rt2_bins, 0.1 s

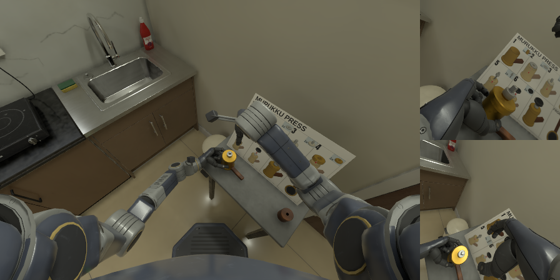R 446 -105 272, 0 0 -100, 98 -20 0, 64, tips 15 7 124, 24 86 125, 6 86 125, -10 41 66, -22 39 59. L 451 -80 47, -17 -95 -25, -99 17 0, 34, tips 16 -13 125, 15 -79 125, 6 -45 63, -10 -43 56, -22 -42 51. Base. Head 0 57. Camera 103 0 762, 54 0 -84, 0 -100 0

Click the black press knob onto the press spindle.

0 126 112 136 128 128 141 85 128 128 128 128 128 128 128 128 128 128 128 128 128 128 128 128 128 128 128 128 128 205 128 128 128 128 128 128 128 128 128 128 128 128 128 128 128 128 128 128 128 128
